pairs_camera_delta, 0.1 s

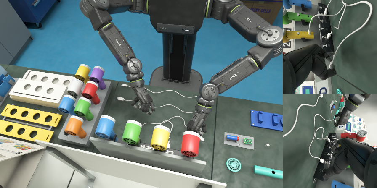R -1 80 912, -28 88 37, 83 42 -37, 30, tips 13 10 91, 13 69 91, 6 36 62, -8 33 55, -18 33 50. L 241 183 868, 37 88 30, 89 -43 18, 5, tips 15 -24 93, 16 -44 93, 6 -38 53, -9 -35 47, -18 -36 43. Base. Camera 1701, -10 -54 -83

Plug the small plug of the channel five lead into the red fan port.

R: position x=+1 y=-3 z=+2 rotation rx=+0.2 ry=+0.5 rz=+0.8 grip=+1 thumb thumb_x=+0 thumb_y=+0 thumb_z=+0 index index_x=+0 index_y=+1 index_z=+0 middle middle_x=+0 middle_y=+0 middle_z=+0 ring ring_x=+0 ring_y=+0 ring_z=+0 little little_x=+0 little_y=+0 little_z=+0 | L: position x=-17 y=-41 z=-20 rotation rx=+1.2 ry=+6.5 rz=+10.0 grip=-5 thumb thumb_x=+1 thumb_y=-19 thumb_z=-14 index index_x=+7 index_y=+24 index_z=-24 middle middle_x=+0 middle_y=+0 middle_z=+0 ring ring_x=+0 ring_y=-1 ring_z=-1 little little_x=+0 little_y=+0 little_z=+0 | base forward=+0 left=+0 turn_left=+0.0
